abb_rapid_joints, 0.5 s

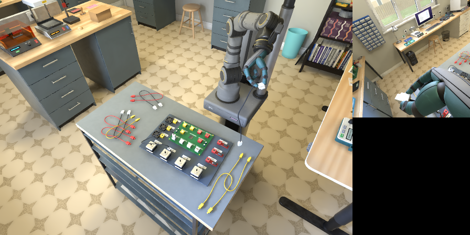R joints -51 -11 -4 82 148 -64 -55, 416 257 1313, 50 72 -48, 66 -68 -32, 6, tips 12 27 104, 14 52 104, 6 37 53. Torso joints 511. Base. Camera 1006 405 1758, -51 -45 -73, -62 78 -5
MoveAbsJ [-50.7,-11.1,-3.9,82.2,148.1,-63.6,-55.3], vmax, fine, tool0;
g_MoveTo 5.7;
Set_thumb [12.2,26.5,104.1];
Set_index [13.7,52.2,104.5];
Set_middle [5.5,37.5,52.8];
Set_torso [510.9];
Set_base [0.0,0.0,0.0];

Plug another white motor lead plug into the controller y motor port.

g_MoveTo 0.0;
Set_thumb [13.1,36.1,101.1];
Set_index [14.9,43.0,101.3];
Set_middle [5.5,37.6,52.8];
